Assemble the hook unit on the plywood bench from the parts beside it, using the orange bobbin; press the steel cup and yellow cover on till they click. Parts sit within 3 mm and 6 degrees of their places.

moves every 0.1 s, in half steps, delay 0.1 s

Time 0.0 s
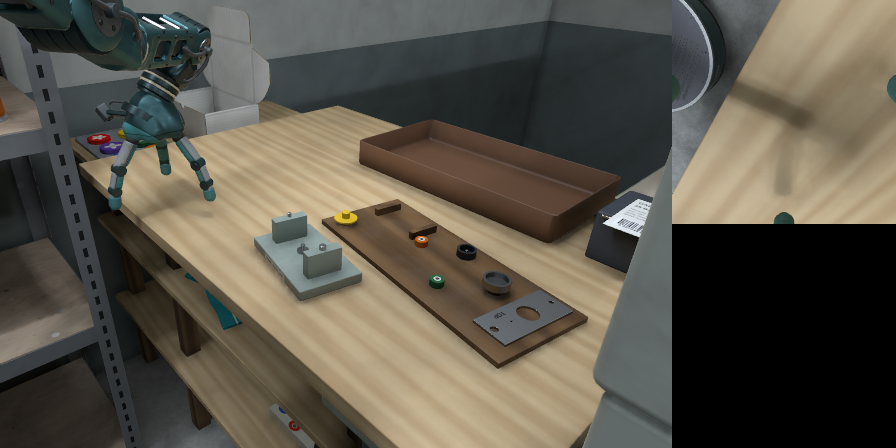C529 R428594448500600500571500570148t500416653i573542653m427542653e429518398

hold
Rt500506500i495497500m505497500
R500502500t500512500i490494500m510494500
Rt500511500i490494500m510494500
Rt500509500i491495500m509495500
Rt500506500i491495500m509495500
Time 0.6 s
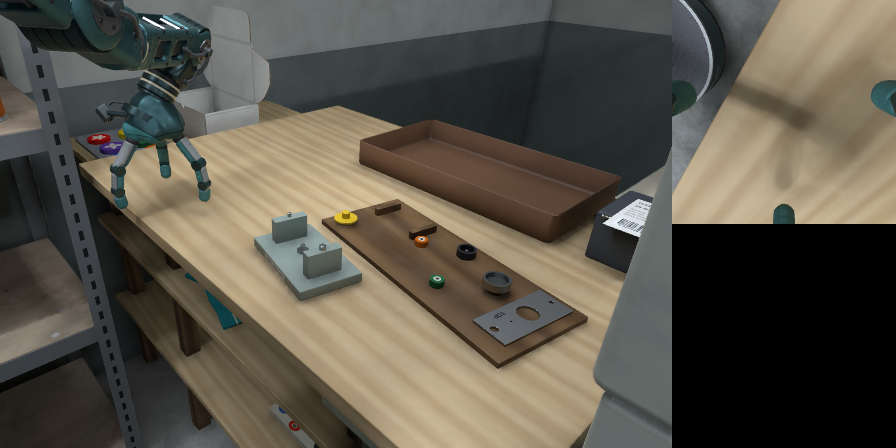C529 R428594448500600500571500570126t500429653i561536653m439536653e429518398

Rt500505500i491495500m509495500
Rt500505500i491495500m509495500
Rt500507500i491495500m509495500
Rt500508500i491495500m509495500 B501500500
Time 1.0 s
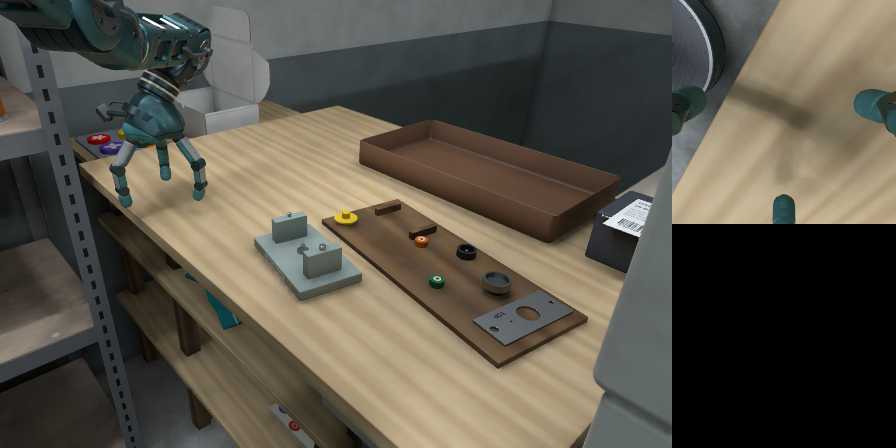C529 R428594448500600500571500570107t500435653i552530653m448530653e429518398

Rt500508500i490494500m510494500 B509500498
Rt500508500i490494500m510494500 B524500495
Rt500508500i490494500m510494500 B539500491
Rt500508500i490494500m510494500 B550499489
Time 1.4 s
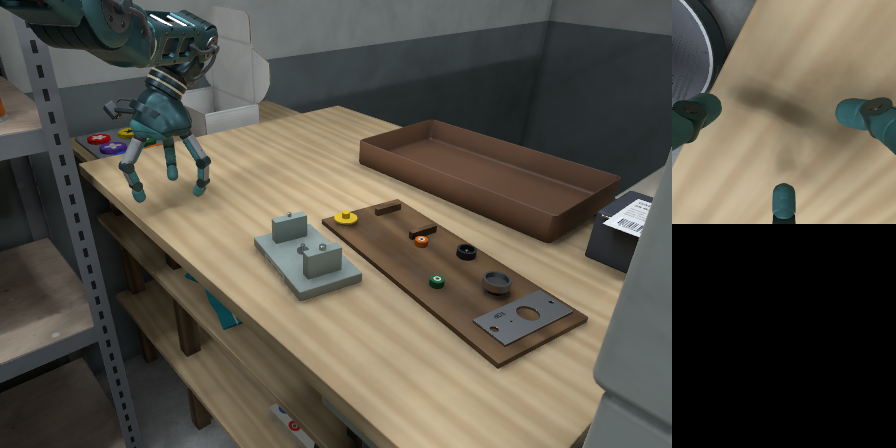C529 R435593453501600501572499570080t500446653i539523653m461523653e436518404

Rt500509500i489494500m511494500 B554499488
Rt500512500i489494500m511494500 B551499490
Rt500512500i489493500m511493500 B541500493
Rt500513500i495497500m505497500 B526500495
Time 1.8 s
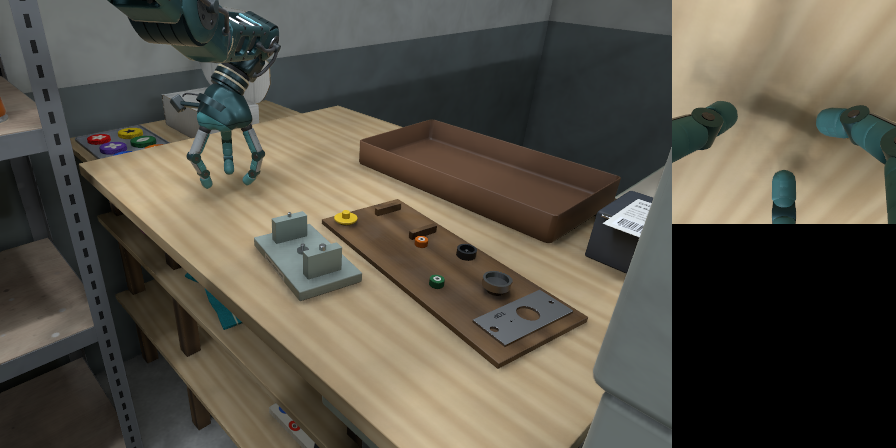C529 R457595468499600500574501567052t500459653i527515653m473515653e454518417

Rt500513499i494497499m506497499
Rt500510499i498499499m502499499
Rt500507498i488493496m512493496
Rt500502500i499499500m501499500
